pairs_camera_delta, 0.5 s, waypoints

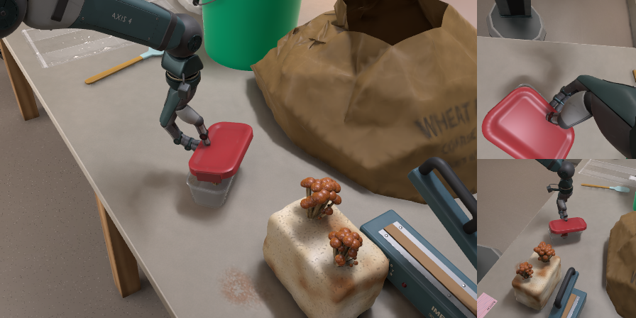R -79 -33 1077, 56 69 46, -79 28 54, 11, tips 15 34 124, 21 60 125, 4 60 125. Camera 814, 3 -73 -69

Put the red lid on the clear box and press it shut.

position x=-14 y=+24 z=+12 rotation rx=+0.4 ry=-0.6 rz=-1.0 grip=-11 thumb thumb_x=+1 thumb_y=+5 thumb_z=-1 index index_x=+0 index_y=-3 index_z=+0 middle middle_x=+0 middle_y=-2 middle_z=-1
